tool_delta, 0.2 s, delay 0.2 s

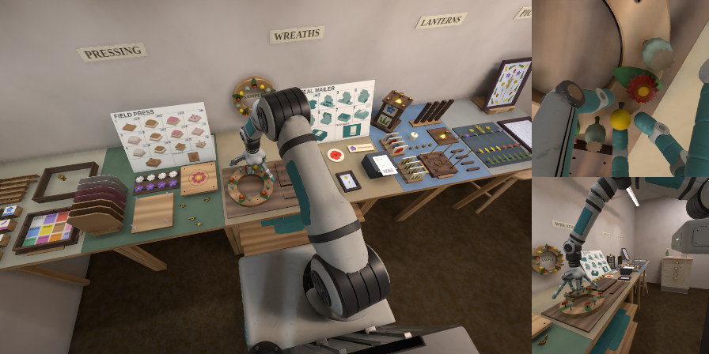R -51 884 648, 3 100 6, 40 -7 91, 32, tips 0 -24 146, 113 -36 129, 14 19 146, -15 20 146, -110 -35 132. Base. Camera 942, 0 83 56, 100 0 0

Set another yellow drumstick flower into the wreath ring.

R471527460500499520499t500501500i500500500m500500500r500499500l497499497 B500500500
